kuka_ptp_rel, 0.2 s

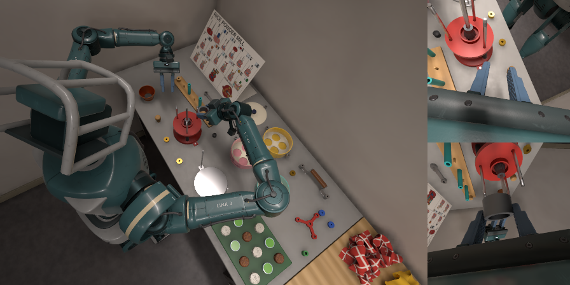R joints 105 43 -103 103 -48 50 -47, 444 -32 252, -5 70 -71, -100 -6 1, 46. L joints 95 45 -104 78 139 -92 74, 442 192 186, -49 -50 -71, -71 70 0, 31. Torso joints 393. Base. Camera 54 -354 1020, 37 23 -90, 68 -73 9

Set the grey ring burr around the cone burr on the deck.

R: PTP_REL {A1 0.15, A2 -6.86, A3 1.88, A4 -3.07, A5 2.50, A6 2.24, A7 -1.89}
R: GRIP(36.0)
L: PTP_REL {A1 -0.01, A2 -0.04, A3 -0.01, A4 -0.05, A5 0.00, A6 -0.01, A7 -0.01}
